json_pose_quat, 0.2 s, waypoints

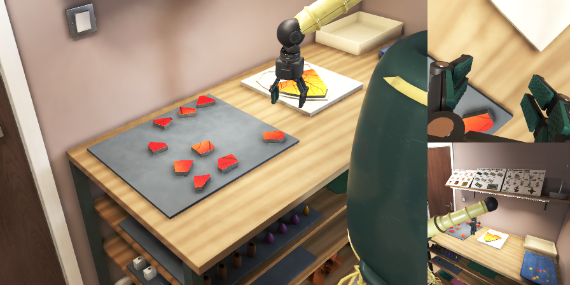R 614 -269 85, -3 -1 -100, -93 -38 3, 80. Base. Camera -217 861 855, 60 -57 -56, -70 -71 -3
{"arm": {"position": [0.614, -0.269, 0.085], "rotation": [0.012, 0.830, -0.558, -0.008], "gripper": 0.080}, "base": [0.000, 0.000, 0.000]}

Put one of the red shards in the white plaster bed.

{"arm": {"position": [0.590, -0.207, 0.084], "rotation": [0.005, 0.868, -0.497, -0.008]}}
